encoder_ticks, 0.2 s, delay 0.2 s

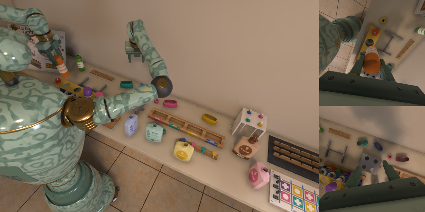R joints 111 60 -77 100 -126 120 -17, 503 -320 332, 29 10 -95, 30 -95 -1, 62. L joints 152 23 -122 110 -64 79 130, 384 69 329, 3 -10 -99, 100 -4 4, 43. Torso joints 342. Base. Camera -315 -554 902, 67 7 -74, 18 -98 8
3311,2736,1169,3191,616,3411,1859,62,3782,2306,663,3304,1319,2950,3530,43,342,0,0,2048

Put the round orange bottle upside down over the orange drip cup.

3311,2736,1169,3191,617,3411,1859,62,3741,2272,671,3329,1264,2959,3634,39,342,0,0,2048
